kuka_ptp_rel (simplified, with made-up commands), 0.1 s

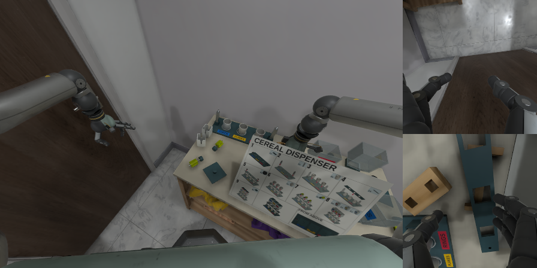R joints 109 68 -127 101 -70 3 -33, 473 -447 77, 0 0 -100, -90 44 0, 84, tips 0 -55 146, 23 46 147, 0 46 147, -23 47 147. L joints 94 48 -101 68 -84 6 67, 605 418 125, 0 0 -100, -74 68 0, 60, tips 0 40 145, 23 -103 129, 0 -38 147, -23 -102 129. Torso joints 685. Base. Head -3 48. Camera 134 -5 660, 66 -4 -75, -6 -100 0

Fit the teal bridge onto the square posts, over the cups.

R: PTP_REL {A1 0.37, A2 1.27, A3 -0.91, A4 1.44, A5 0.56, A6 -0.75, A7 -1.70}
R: GRIP(73.6)
R: SET_thumb({thumb_x 0.0, thumb_y 2.3, thumb_z 0.0})
R: SET_index({index_x 0.0, index_y -1.6, index_z 0.0})
R: SET_middle({middle_x 0.0, middle_y -1.6, middle_z 0.0})
L: PTP_REL {A1 -0.02, A2 -0.04, A3 -0.01, A4 -0.09, A5 0.01, A6 0.02, A7 -0.04}
L: GRIP(61.4)
